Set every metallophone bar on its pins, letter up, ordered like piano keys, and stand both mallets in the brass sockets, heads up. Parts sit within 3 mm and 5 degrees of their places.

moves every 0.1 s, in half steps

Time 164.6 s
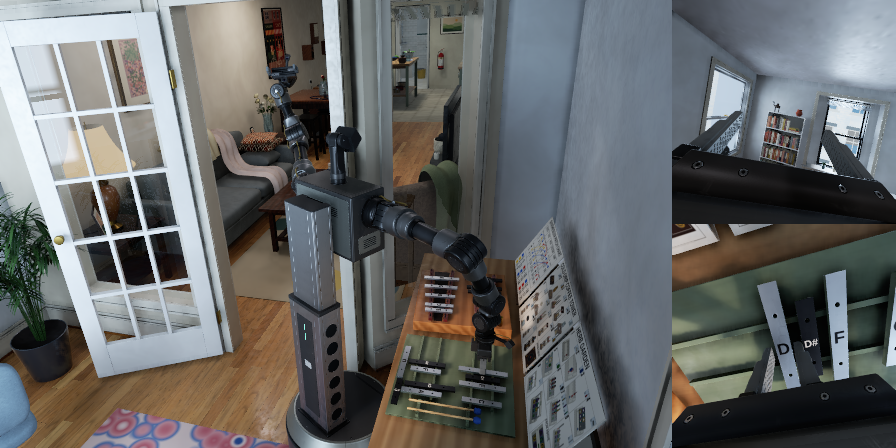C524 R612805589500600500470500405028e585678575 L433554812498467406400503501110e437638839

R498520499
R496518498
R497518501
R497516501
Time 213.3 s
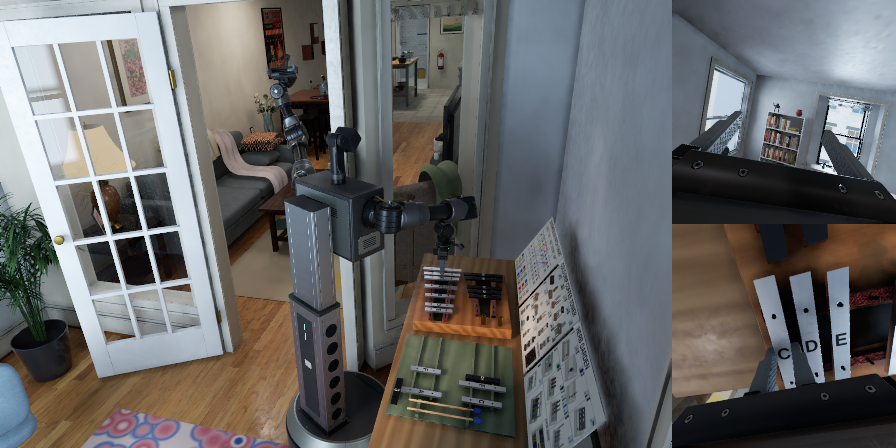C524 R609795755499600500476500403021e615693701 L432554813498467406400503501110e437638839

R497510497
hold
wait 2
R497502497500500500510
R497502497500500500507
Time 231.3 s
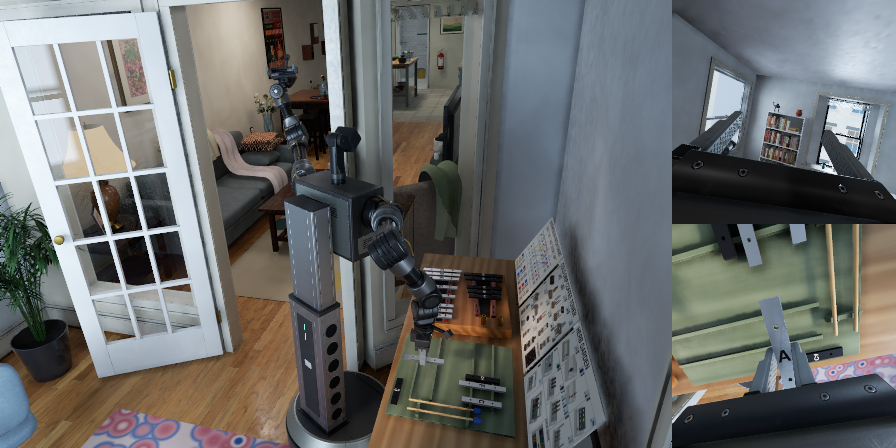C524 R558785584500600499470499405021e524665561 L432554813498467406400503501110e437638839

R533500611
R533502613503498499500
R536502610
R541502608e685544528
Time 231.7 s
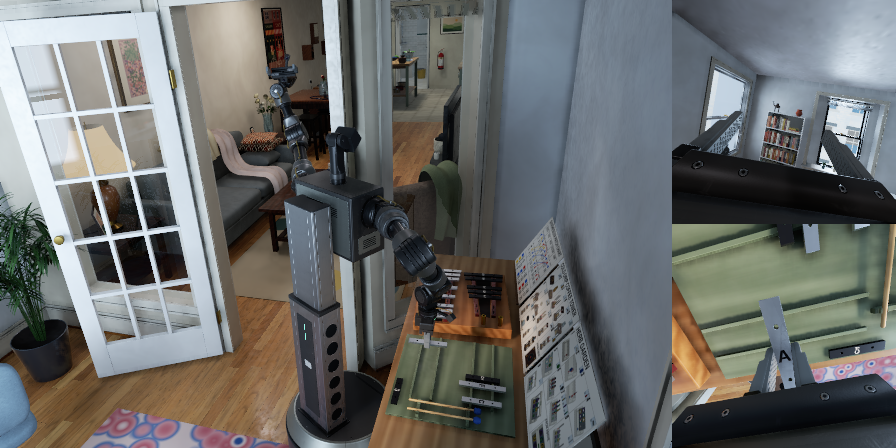C524 R566784606500600500471500404021e543670561 L432554812498467406400503501110e437638839

R556502600500498500500e698544547
R571504591e698542567
R574504588500498500500e687540582
R568504592e671544592
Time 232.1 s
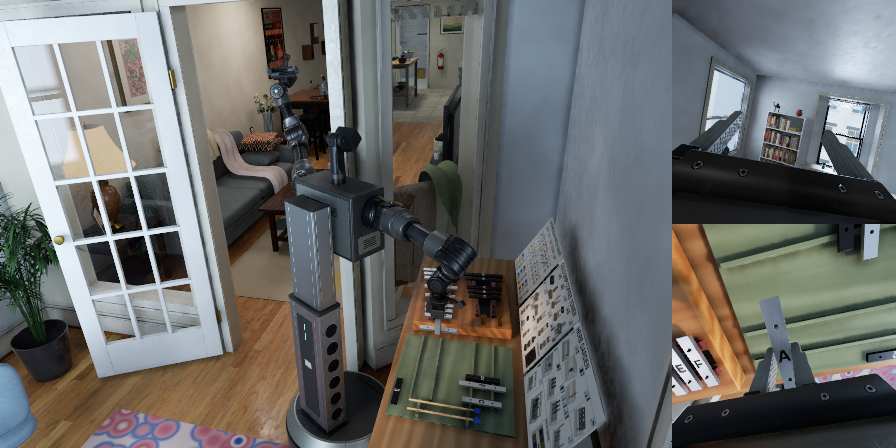C524 R580785625500600500472500404021e575678570 L433554812498467406400503501110e437638839

R561502599500498500500
R549502605
R535502612
R523502615
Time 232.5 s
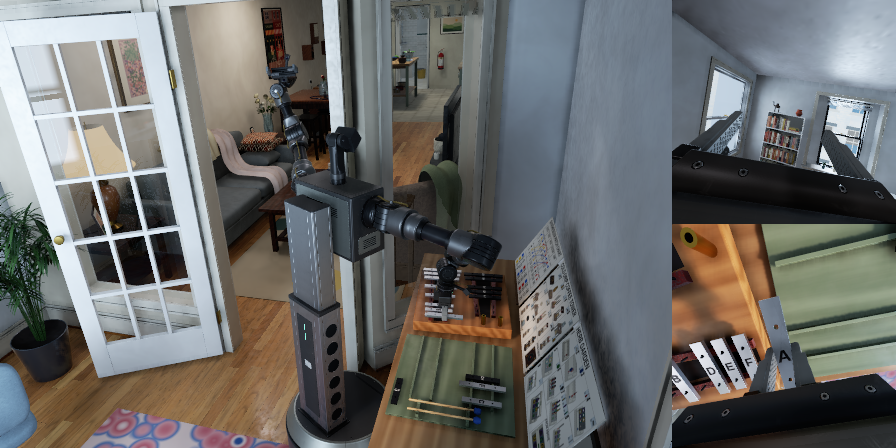C524 R589785646500600500473500404021e602686589 L432554812498467406400503501110e437638839

R511502617500498500500
R500502618e598524673
R487502617e584512684
R483500617e566504685
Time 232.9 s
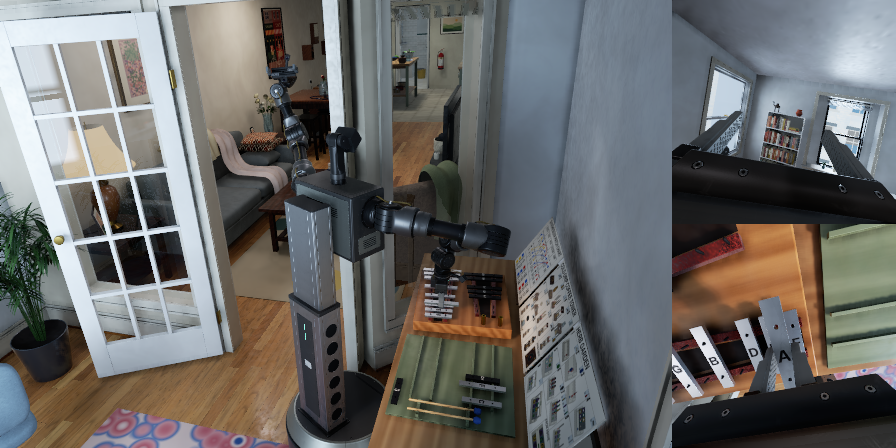C524 R590785670500600500474500403021e621691620 L433554812498467406400503501110e437638839

R494500616500498500500
R509500616
R524500614
R529502612
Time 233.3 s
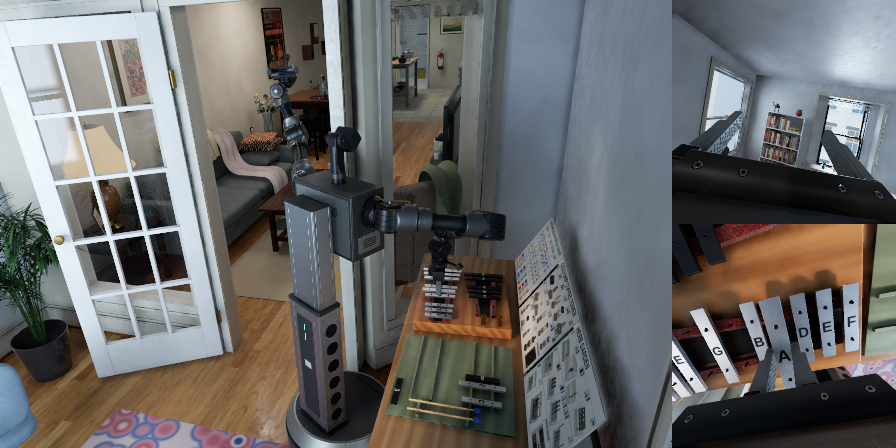C524 R593785693500600500475500403021e628691648 L432554813498467406400503501110e437638839

R530514603
R526528593501498498500e496512582
R517540560e494522558
R507544529e494526532
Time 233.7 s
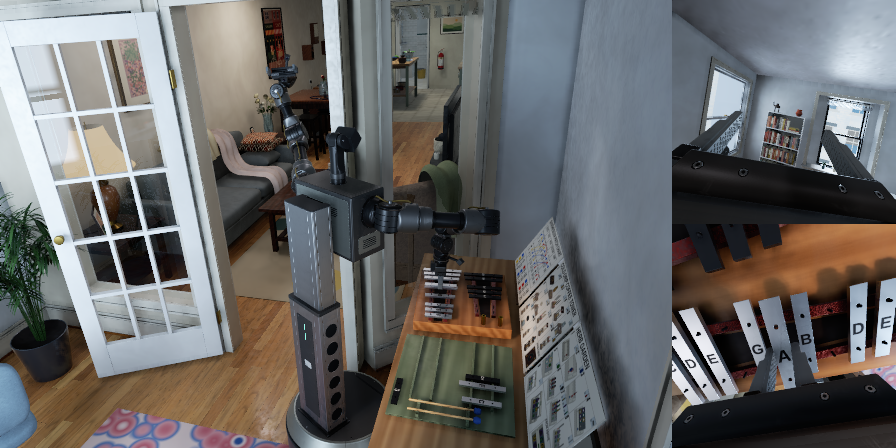C524 R598790709500600499476499403021e627693663 L432554813498467406400503501110e437638839

R500532504
hold
hold
hold
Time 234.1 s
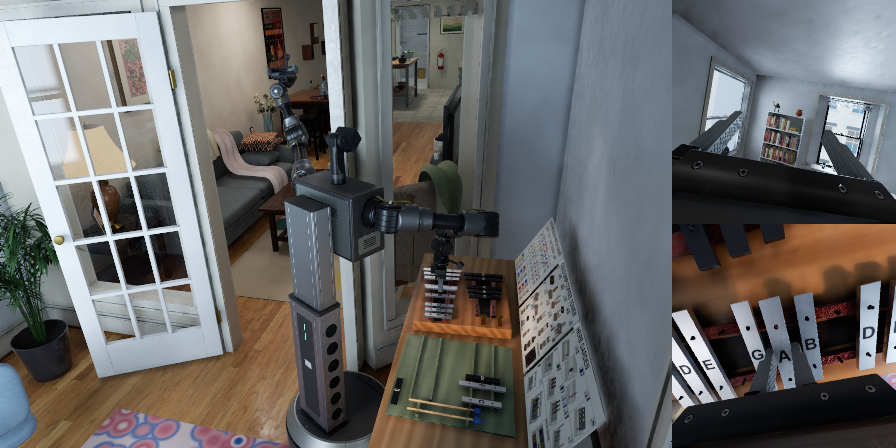C524 R598793709500600500476500403021e627695663 L432554812498467406400503501110e437638839

hold
hold
R496500498
hold
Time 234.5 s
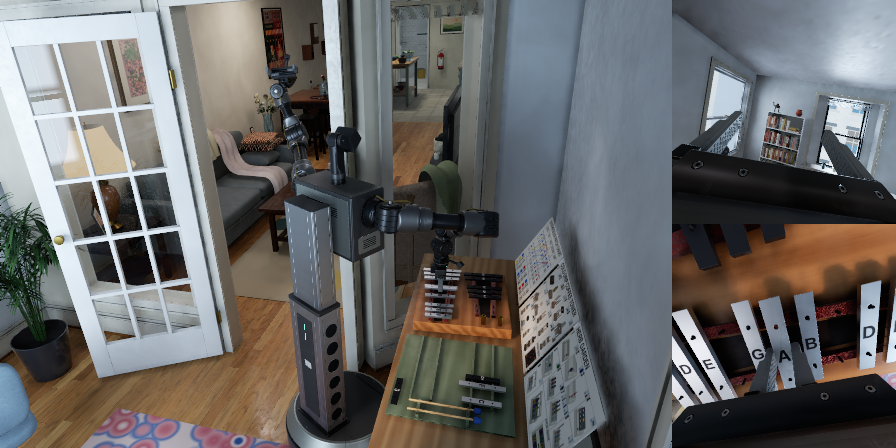C524 R598793709500600500476500403021e627695663 L432554813498467406400503501110e437638839

R496498498
hold
hold
hold
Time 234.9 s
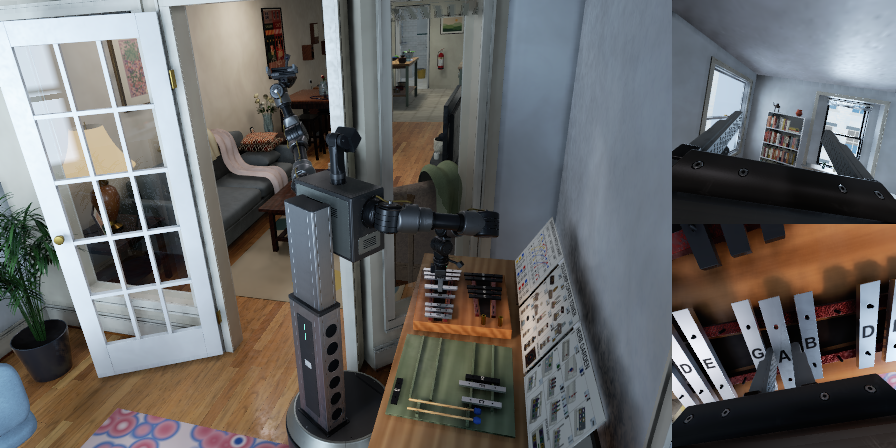C524 R598793709500600500476500403021e627695663 L432554813498467406400503501110e437638839

hold
R496504498
R496508498
R496512498
R499514497
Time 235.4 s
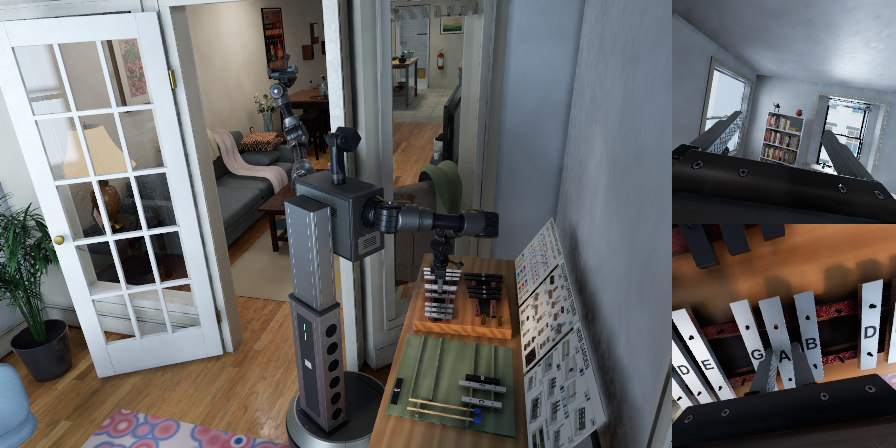C524 R598794709500600500476500403021e627696664 L432554812498467406400503501110e437638839

R499514497
R497514497
R496512498499500502500
R496512498
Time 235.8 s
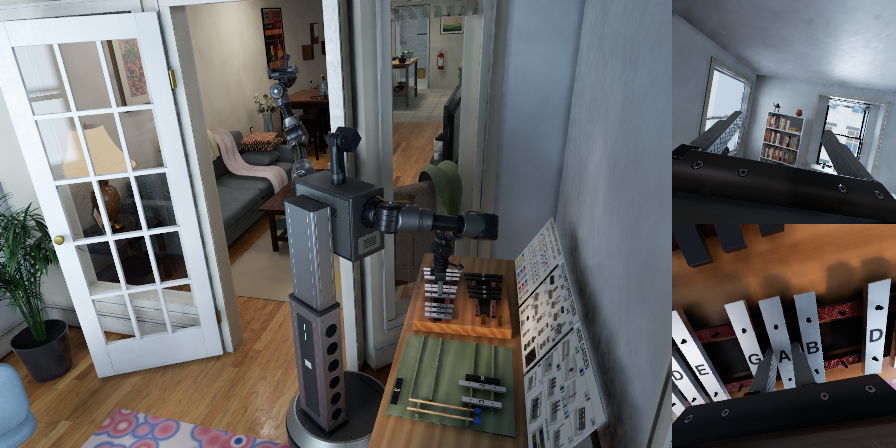C524 R598797709500600500476500403021e626698663 L432554812498467406400503501110e437638839

R498512499
hold
R498500499
L498504495
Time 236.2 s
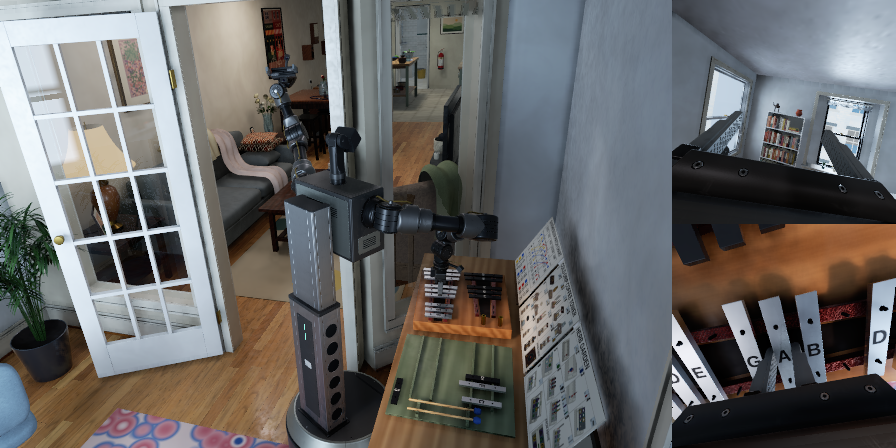C524 R598798709499600500476500403021e626699663 L432554812498467406400503501110e437638839

hold
hold
R496500498
hold
R496500498500500500510
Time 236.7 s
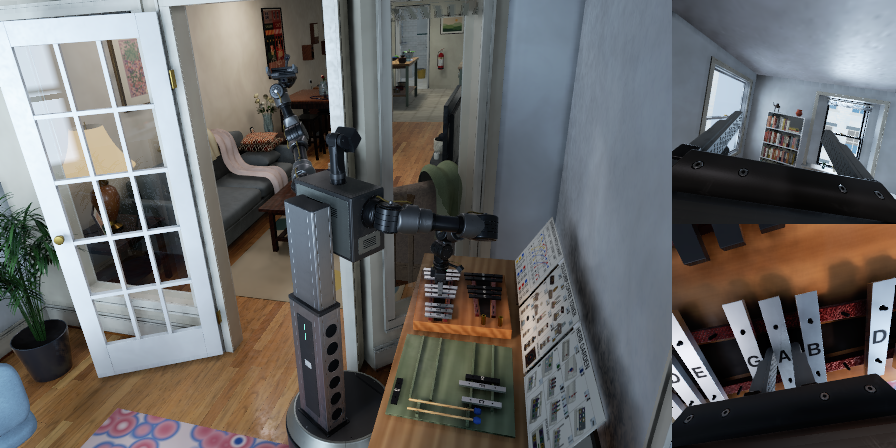C524 R598798709499600500476499403021e626699663 L432554812498467406400503501110e437638839

R498500499500500500507
hold
hold
hold
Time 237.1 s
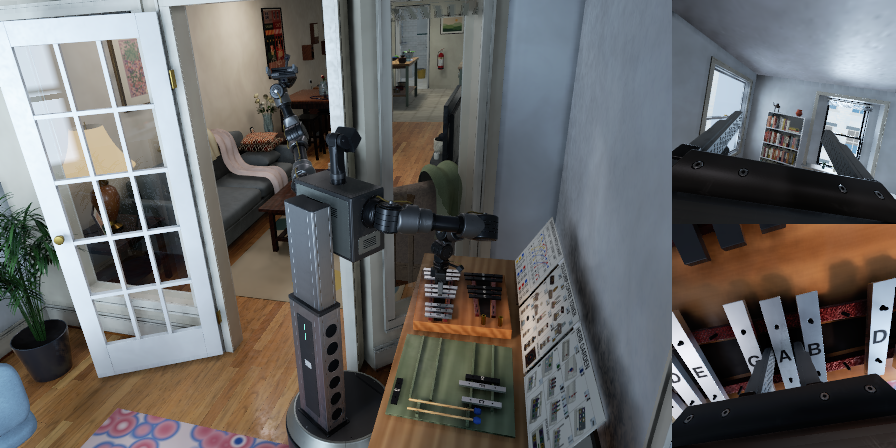C524 R598798709499600500476499403028e626698663 L432554813498467406400503501110e437638839

R497482497
R497452497
R498448499
R496472498
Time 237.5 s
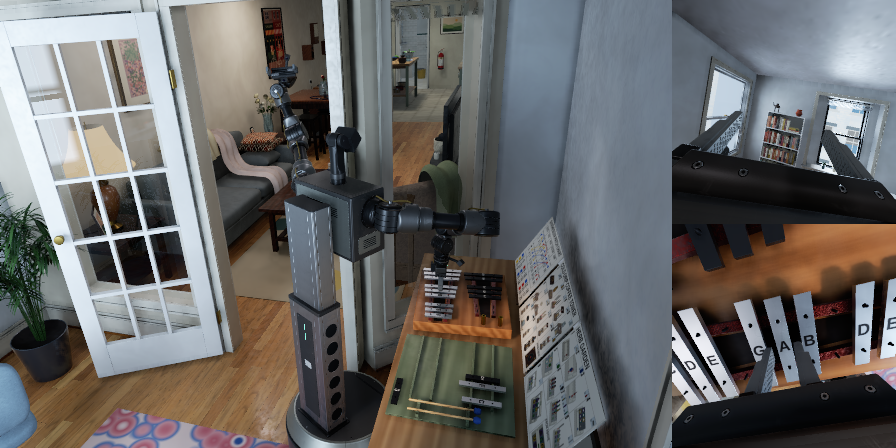C524 R598790709499600500476500403028e627694663 L432554812498467406400503501110e437638839

R496494498
hold
hold
hold
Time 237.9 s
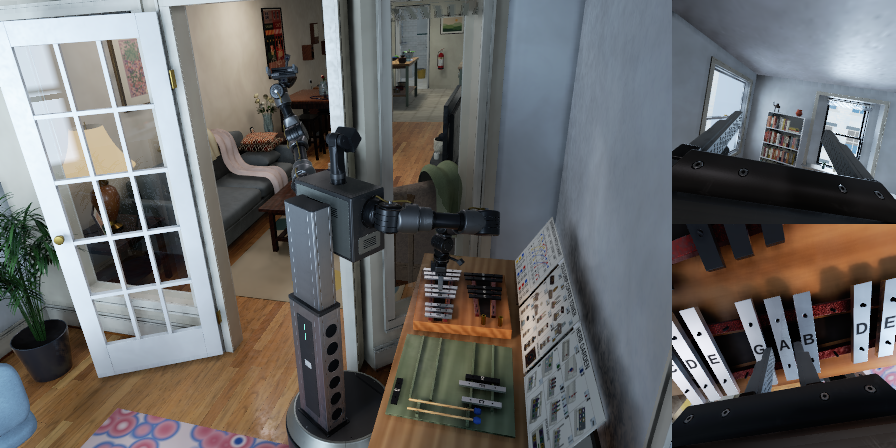C524 R598790709499600500476499403028e627693663 L432554813498467406400503501110e437638839

R496502498 L496498494
Re497496507 L496488494e505492504
Re496492509 L496478494e506480505
R498502499e494490508 L496470494e508472506
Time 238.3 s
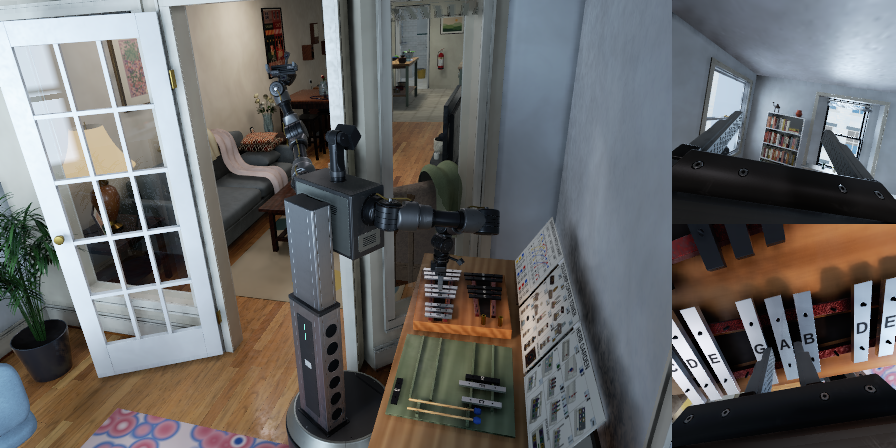C524 R598790709499600500476499403028e627692663 L432551813498467406400503501110e437635839

Re494492508 L496468494e506470505
Re494488508 L498466495e506468505
Re494488508 L498466495e506470505
Re494488508 L498470495e506474505
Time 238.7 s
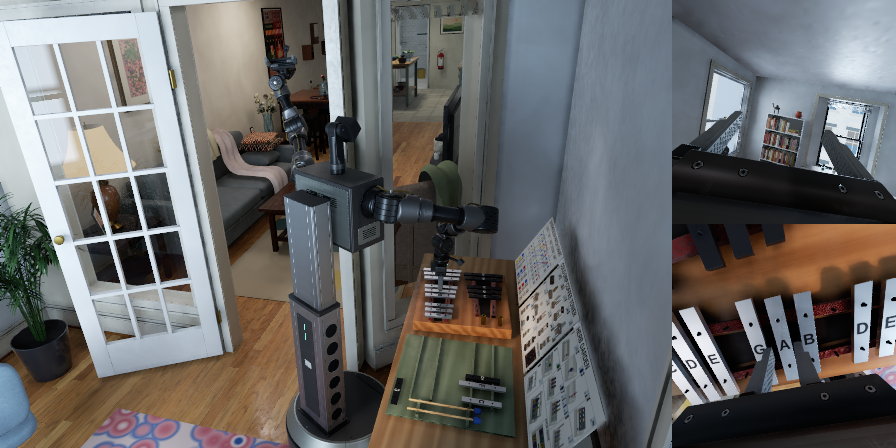C524 R598790709499600500476499403028e626690663 L432543812498467406400503501110e437628839

R496500498e496492509 L498478495e505480502
Re497494507 L498486495e505488502
R496500498 L496496494e507500503
hold
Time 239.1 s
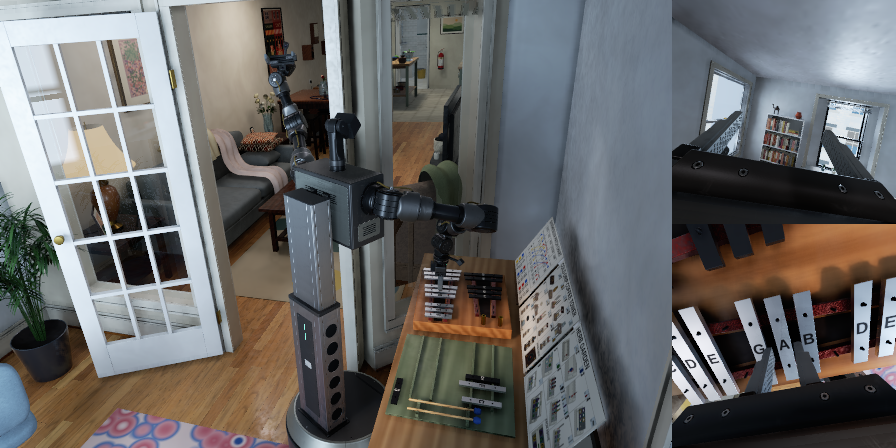C524 R598790709499600500476499403028e625689663 L432541812498467406400503501110e437624839

hold
hold
hold
R487480475501506498500
R476464450501512498500
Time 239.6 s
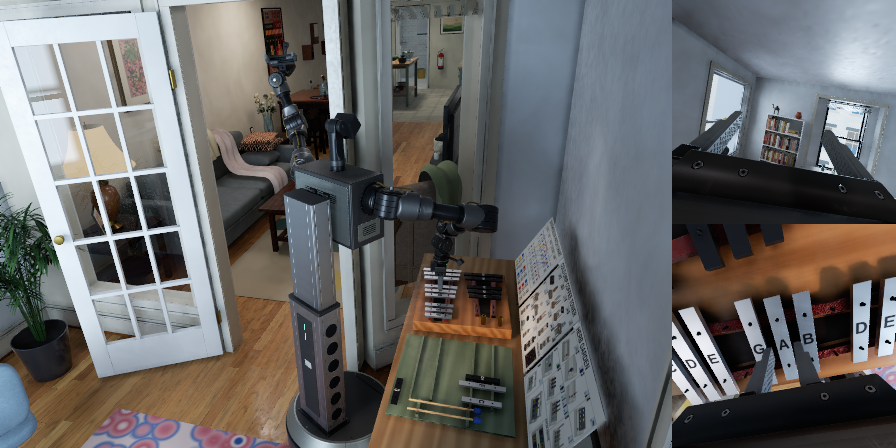C524 R597789708499600500475500403028e625689662 L432541813498467406400503501110e437625839

R464468425501522498500
R460490412500532500500
R469502407499538502500
R485504410499540502500e496496421
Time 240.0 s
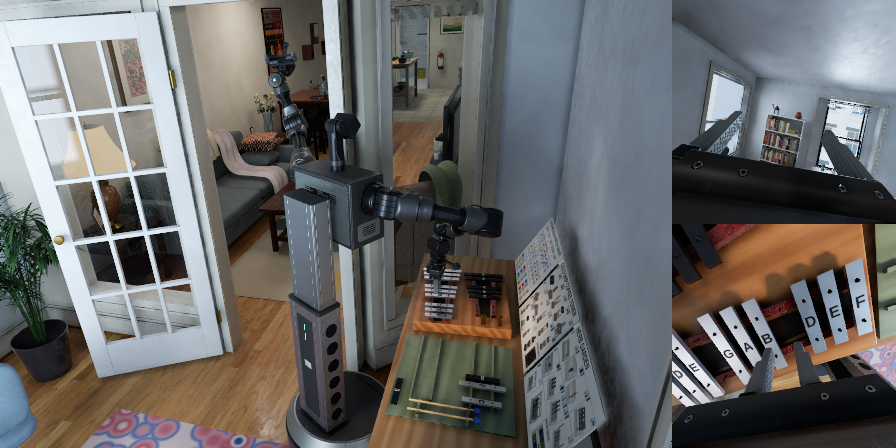C524 R591785692500600500456500410028e626688649 L432541812498467406400503501110e437625839

R509504407500540500500e492484405
R523506405500538500500
R529504397500536500500
R524504388500534500500
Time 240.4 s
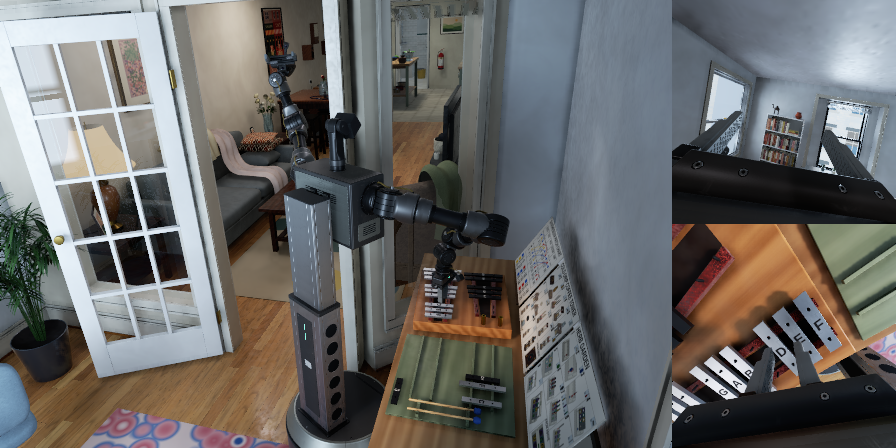C524 R594785674500600500434500425028e622685626 L432541813498467406400503501110e437625839

R515504384500530500500
R504504383500528500500
R491502382500524500500
R482502383501522498500
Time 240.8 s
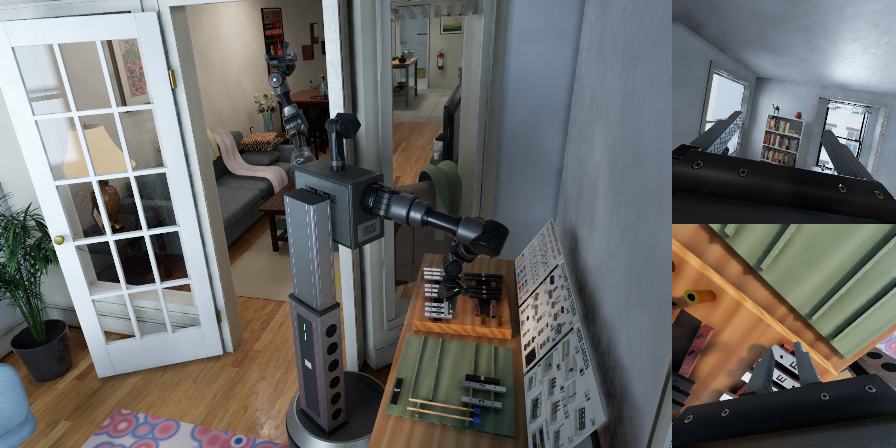C524 R596786651500600500421500439028e610679600 L433541812498467406400503501110e437625839

R470504386501520498500
R458504387500520500500
R449504394500520500500
R438506398500522500500
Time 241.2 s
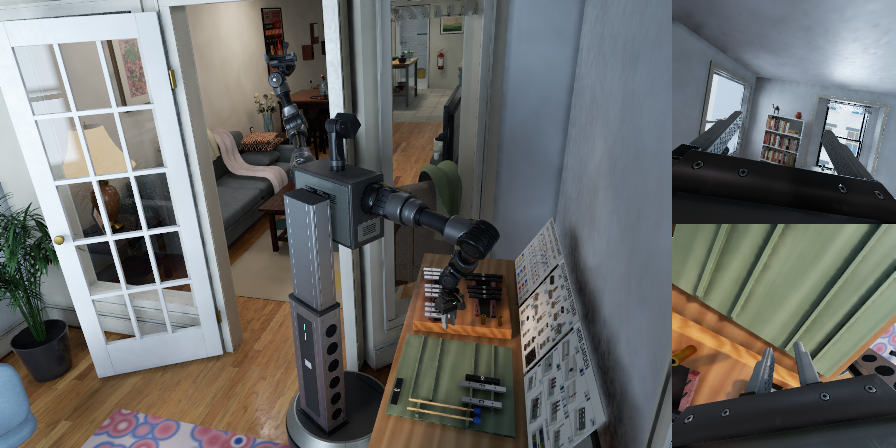C524 R589786629500600500413500451028e595671583 L432541812498467406400503501110e437625839

R428506406502522501500
R418506413502522501500
R410506422502524501500e490478493 Le507506503
R402506430500526500500e509494509
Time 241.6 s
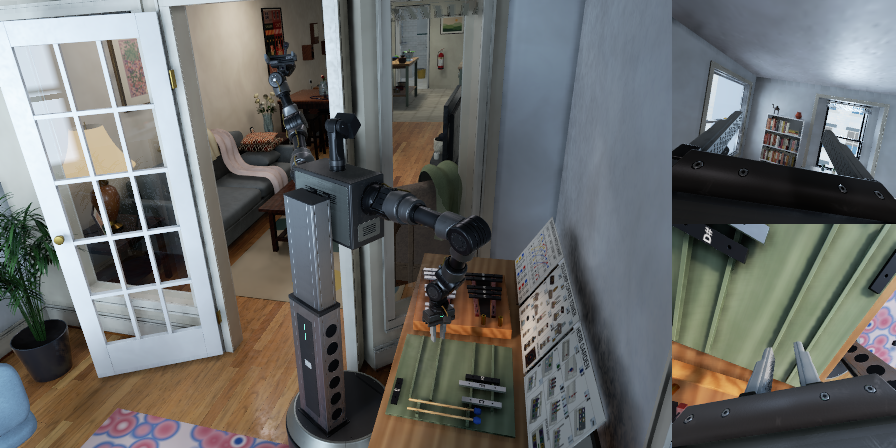C524 R574786611500600500406500465028e587663576 L432541812498467406400503501110e437625839

R394508439500530500500e525520518
R394506453501534498500e524548520
R396506462503538499500
R404506466501540498500
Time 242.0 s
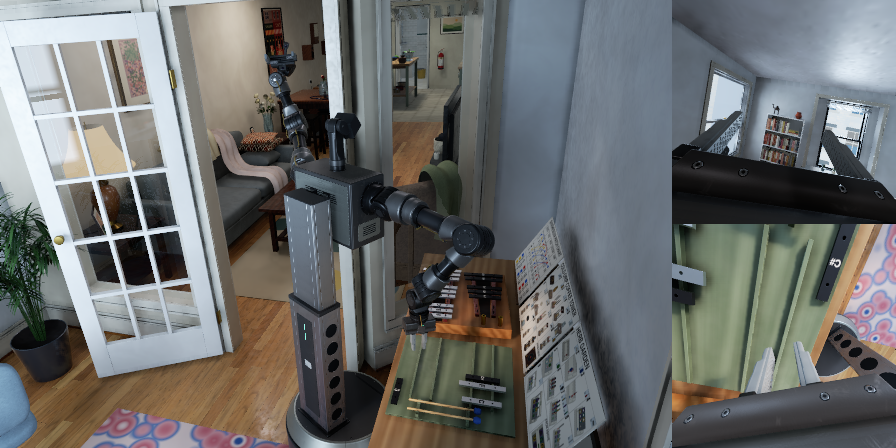C524 R554787601499600500401499486028e592672580 L433541812498467406400503501110e437625839

R421506447501540498500e493554501
R433506424499540497504e479532488
R442504404499540497500e471512481
R446506401500538500500e477506483
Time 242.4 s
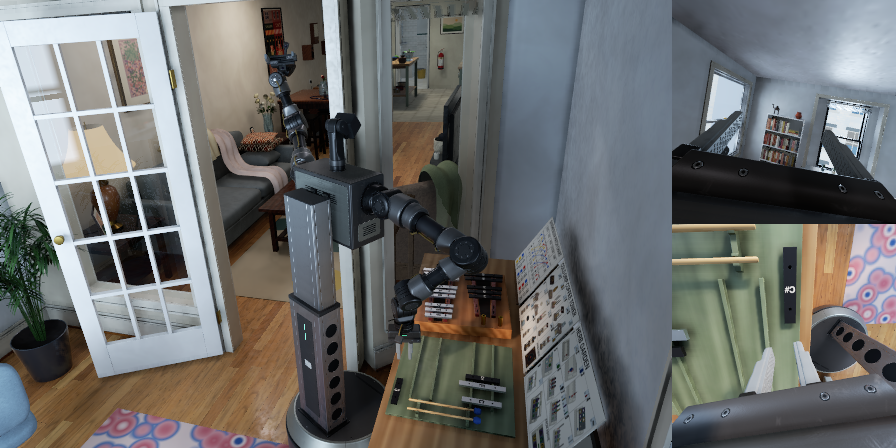C524 R541788589500600500401500513030e588684579 L433541813498467406400503501110e437625839

R457516415500532500500
R467530432500524500500
R477548454498514499500
R487556475
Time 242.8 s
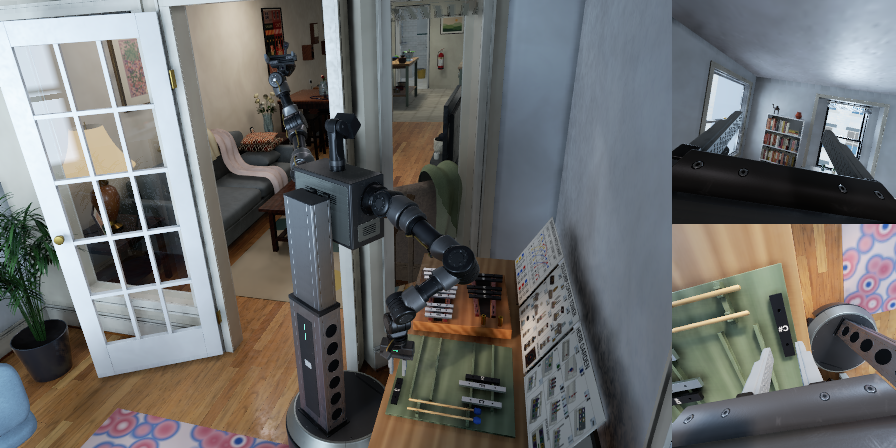C524 R534793575500600501405500530032e582691577 L432541812498467406400503501110e437625839

R493542490
hold
R497504497
R496502498500500500500
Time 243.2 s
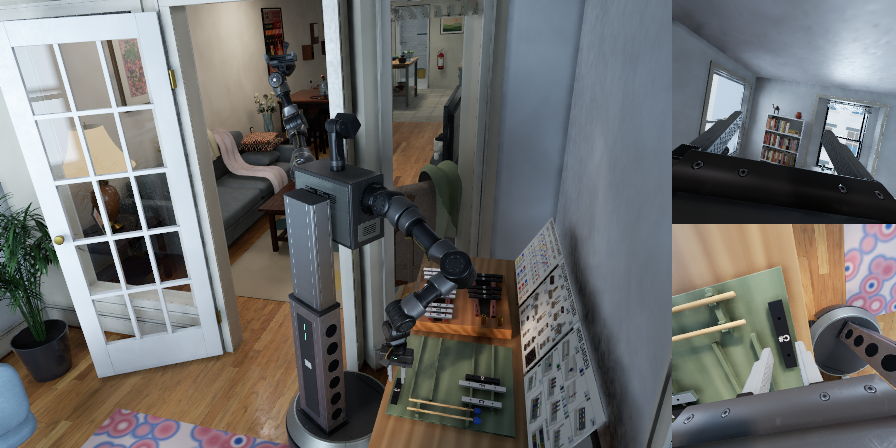C524 R533798574500600500405500530032e580694577 L432541812498467406400503501110e437625839

hold
hold
R497472497
R497446497500496500500
R497446497500476500500
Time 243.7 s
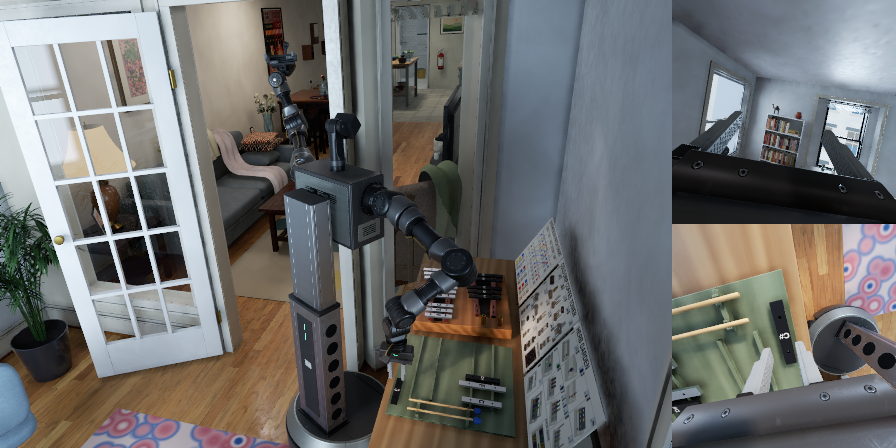C524 R533792573500600500405500530032e581691577 L433541812498467406400503501110e437625839

R497468501500456500500
R497488501500440500500
R497498497500434500500
R497504497501432498500
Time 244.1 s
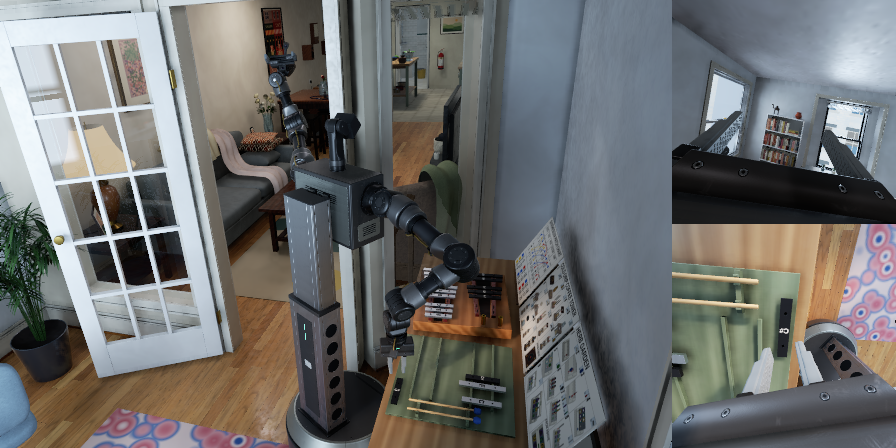C524 R533788574500600500400500494032e582688576 L432541813498467406400503501110e437625839

R497504497501434498500
R496504498500434500500
R498504499500434500500
R498504499500434500500
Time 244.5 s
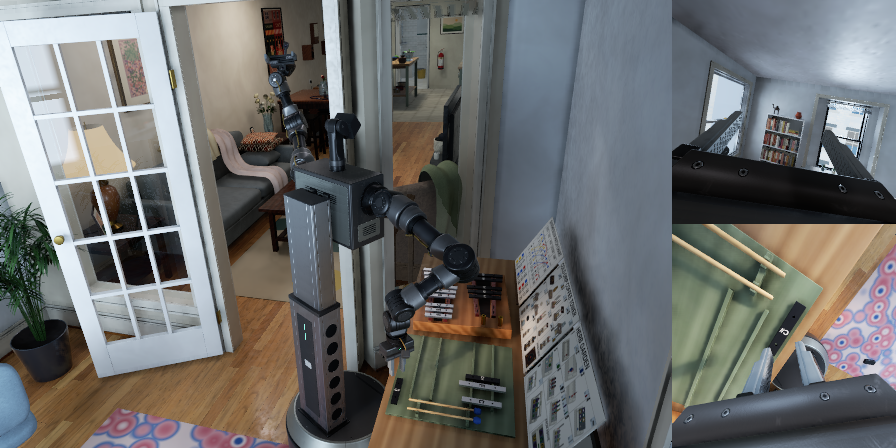C524 R533788574500600500413500450032e582688576 L432541812498467406400503501110e437625839

R496504498500434500500
R496506498501434498500
R496506498501434498500
R496504498500434500500
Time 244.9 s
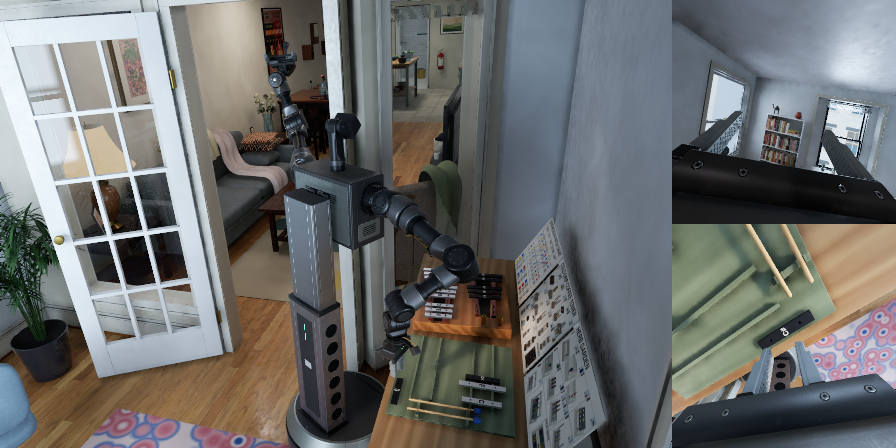C524 R533789574500600501444501417032e582688576 L432541812498467406400503501110e437625839

R497504497498434499500
R498504499498434499500
R496504498500434500500
R496504498500434500500
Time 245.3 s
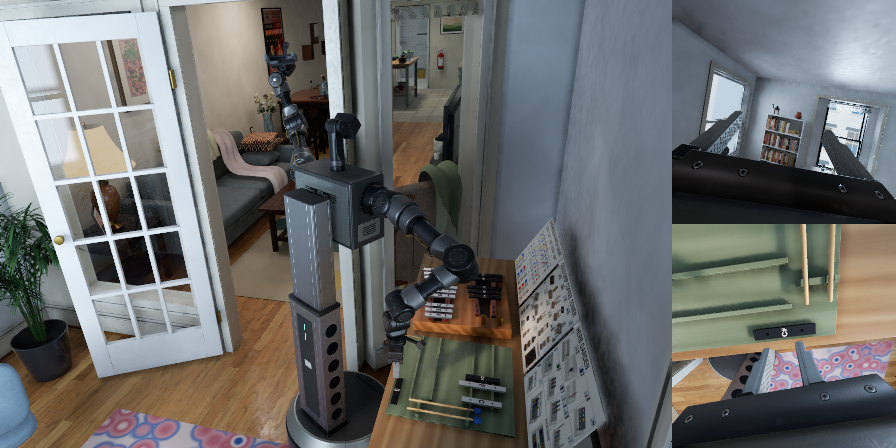C524 R533789574500600500486500401032e582688576 L432541812498467406400503501110e437625839

R497506497501432498500
R496506498501434498500
R496504498500434500500
R496504498500434500500
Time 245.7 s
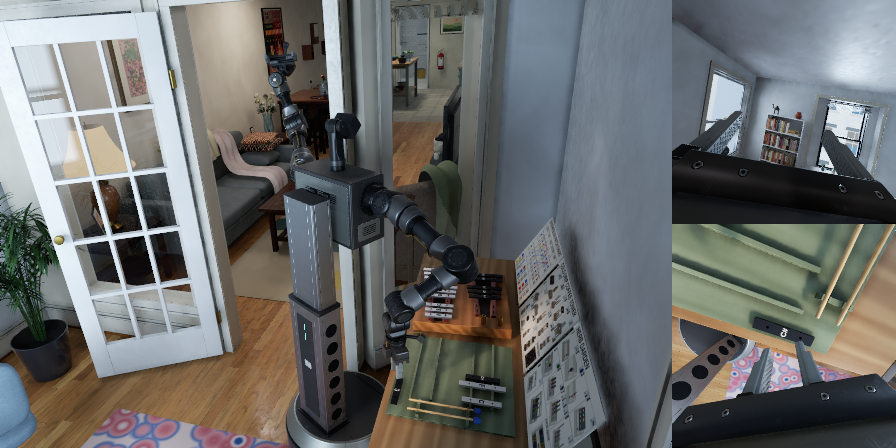C524 R533790573500600500532500405032e582689576 L432541812498467406400503501110e437625839

R498504499500434500500
R498506499500434500500
R498506499500434500500
R496506498501434498500
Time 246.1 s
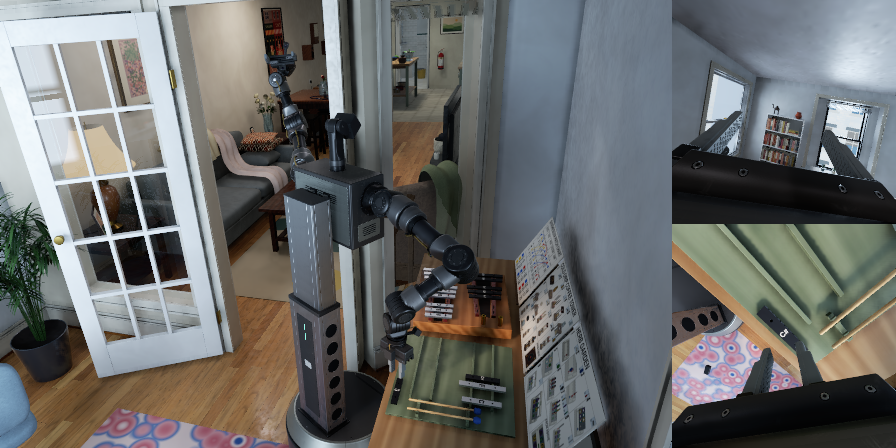C524 R533790574500600500571500429032e582689576 L432541812498467406400503501110e437625839

R496508498501434498500
R496516498500438500500
R498528499500446500500
R498548499500466500500
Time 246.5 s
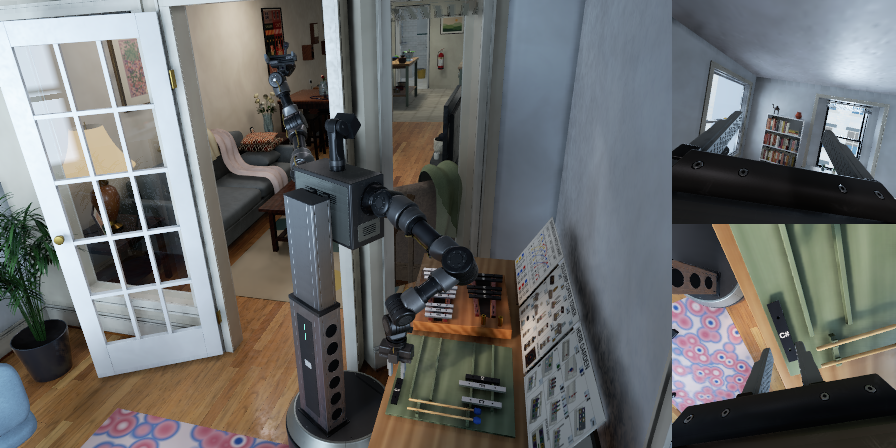C524 R533793574500600500593500464032e581691577 L432541812498467406400503501110e437625839

R497558497
R499544497
hold
R496504498
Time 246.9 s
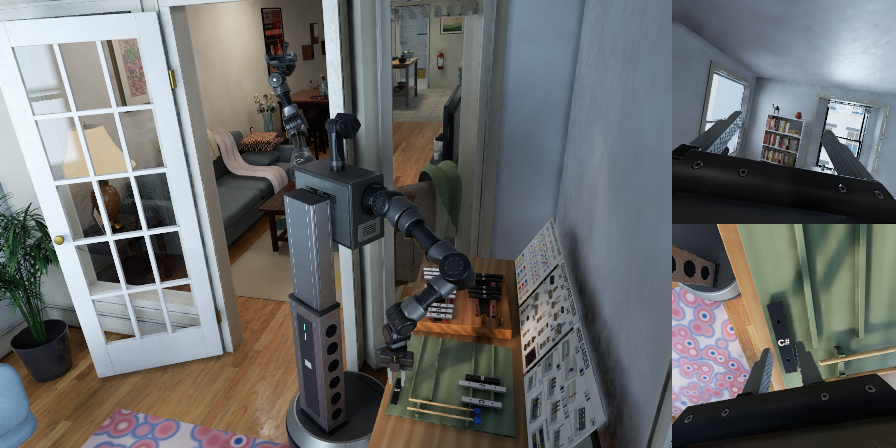C524 R533801573500600501595500470032e580695577 L432541812498467406400503501110e437625839

hold
hold
hold
hold
R497504497
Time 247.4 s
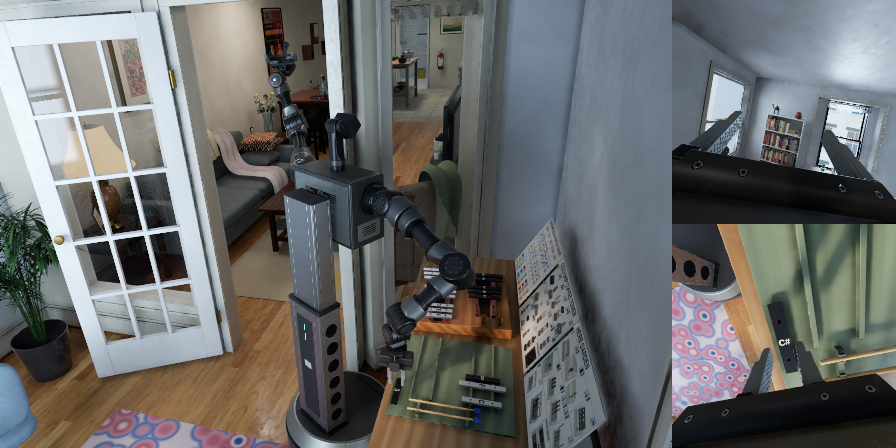C524 R533800574500600500595500470032e580696577 L432541812498467406400503501110e437625839

hold
hold
hold
R496506498
R496510498
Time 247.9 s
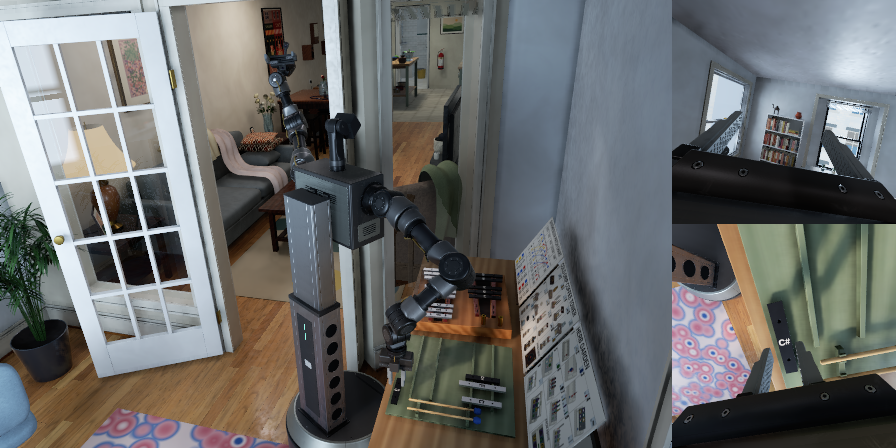C524 R533801573500600500595500470032e580696577 L432541812498467406400503501110e437625839

R498514499
R499516497
R499516497
R497514497
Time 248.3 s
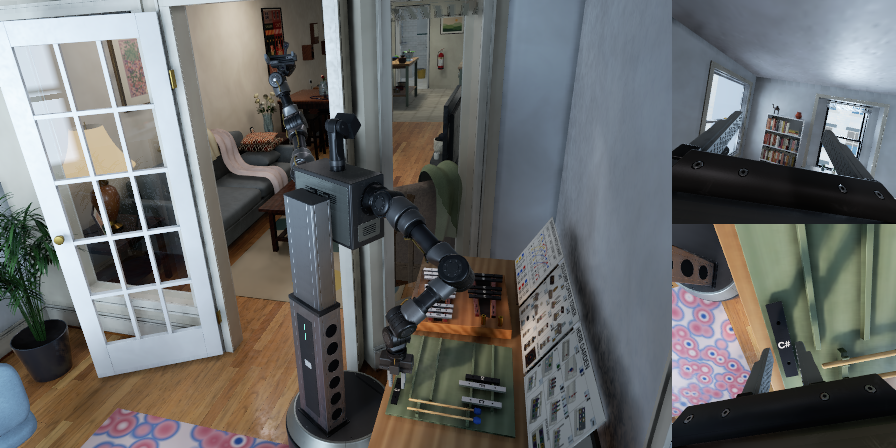C524 R533804573500600500595500470032e579697578 L432541812498467406400503501110e437625839

R496514498
R496516498
R498516499
R498514499
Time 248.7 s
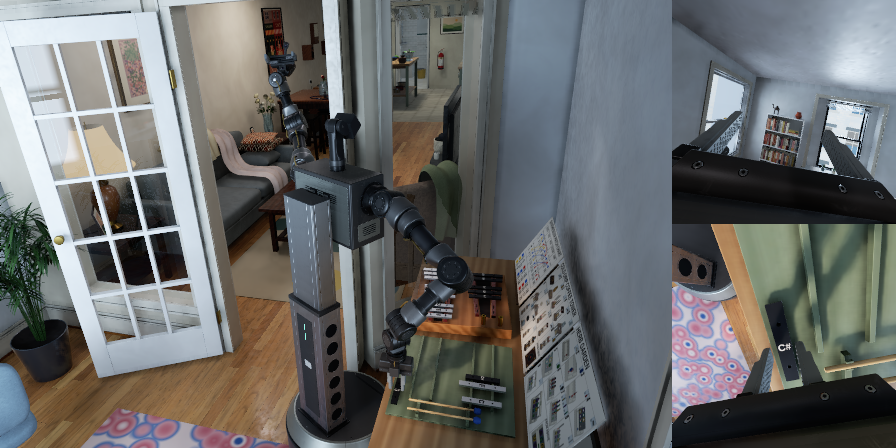C524 R533806573500600500595500470032e578699578 L432541812498467406400503501110e437625839

R498514499
R498516499
R498516499
R498516499
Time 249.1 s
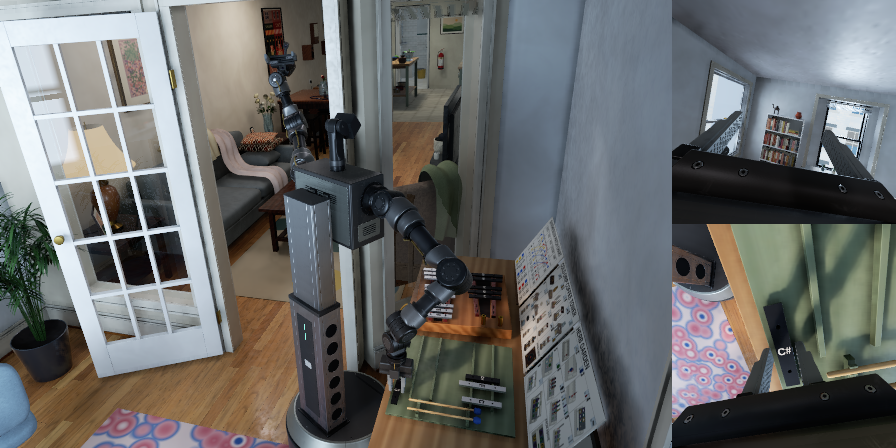C524 R533809573500600500595500470032e578701578 L432541812498467406400503501110e437625839

R499514497
R499512497
R496508498
hold
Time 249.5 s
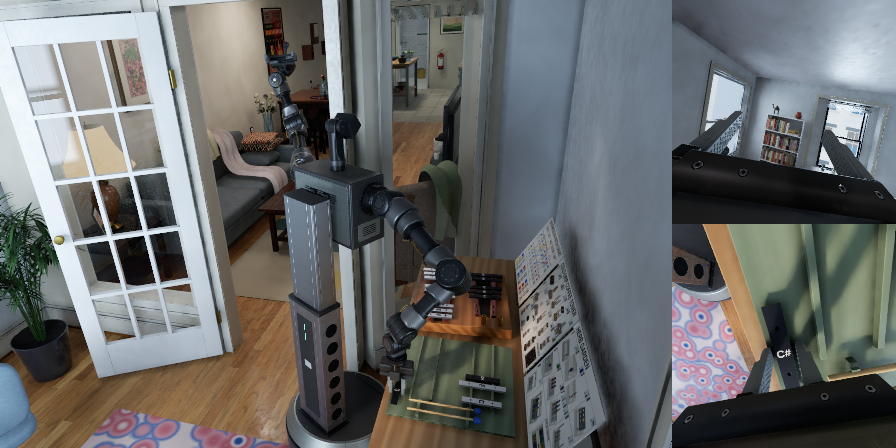C524 R533810573500600500595500470032e577702579 L432541812498467406400503501110e437625839

hold
R496504498500500500480
hold
hold
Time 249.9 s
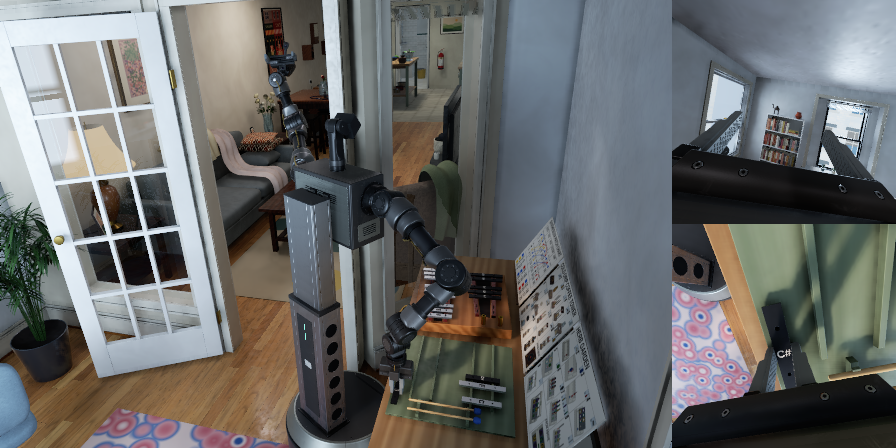C524 R533810573500600500595500470021e577702579 L432541812498467406400503501110e437625839

hold
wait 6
R498488499
R498456499
R498422499
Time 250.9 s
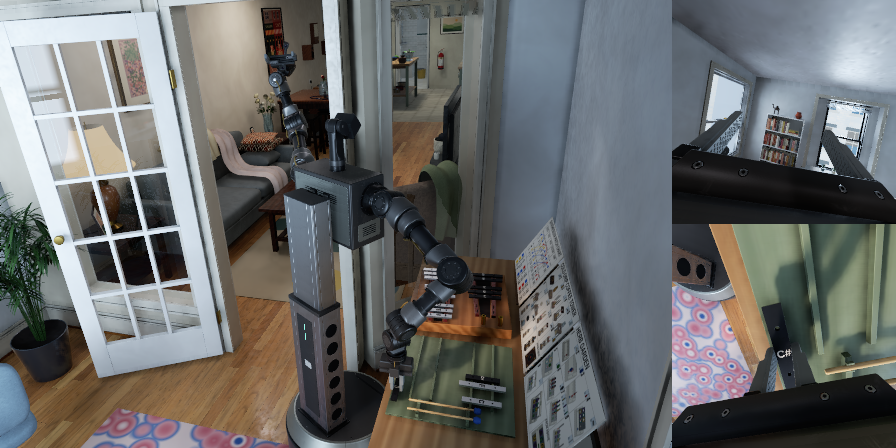C524 R533804573500600500595500470021e578699578 L433541812498467406400503501110e437625839

R500398500
R512400512501506498500
R530420531501514498500
R551452553500522500500
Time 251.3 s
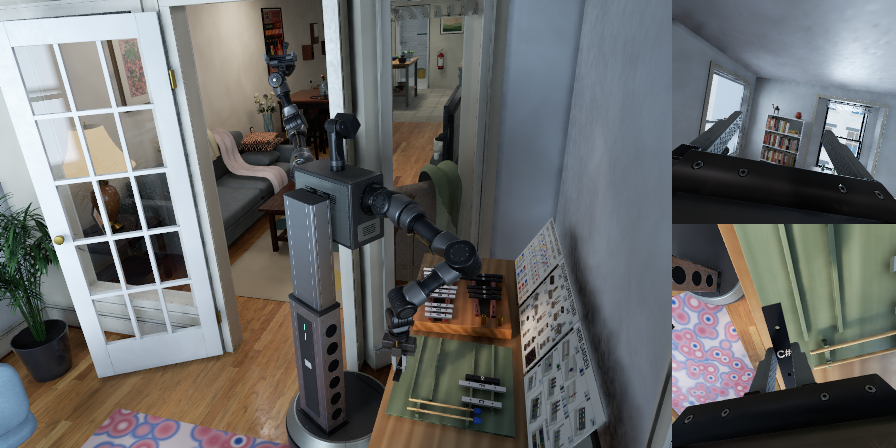C524 R537786577500600499593499464021e584685577 L432541812498467406400503501110e437625839

R568480568502530501500
R578494576502534501500
R580500580502536501500
R580500582500536500500
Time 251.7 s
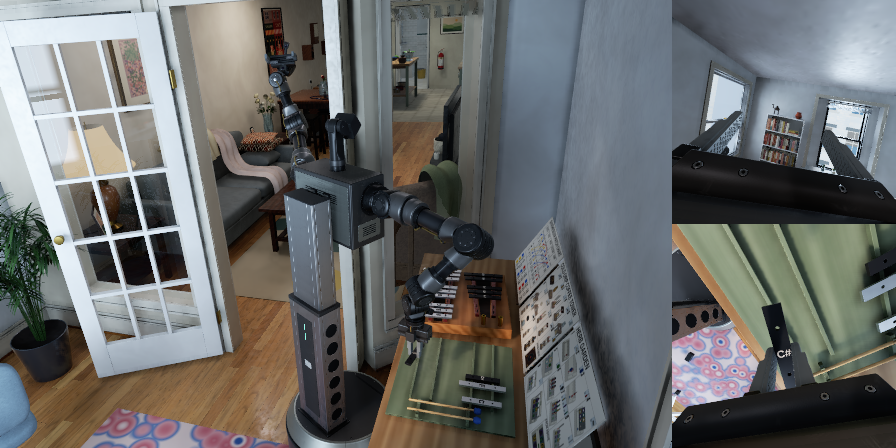C524 R553785593500600500583500444021e591671580 L433541812498467406400503501110e437625839

R580502582500536500500
R580502582500536500500
R581502582500536500500
R582500581500534500500
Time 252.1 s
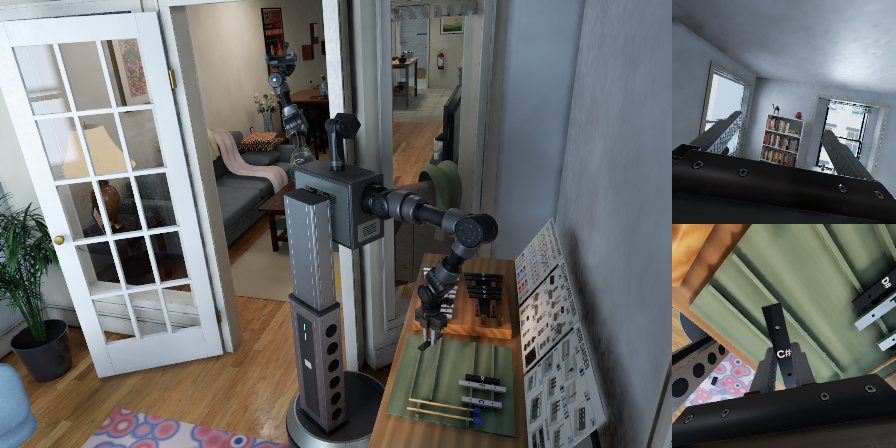C524 R570785609500600500566500425021e594663582 L432541812498467406400503501110e437625839

R582500581500534500500
R580502580500536500500
R580502580500536500500
R582500581500536500500
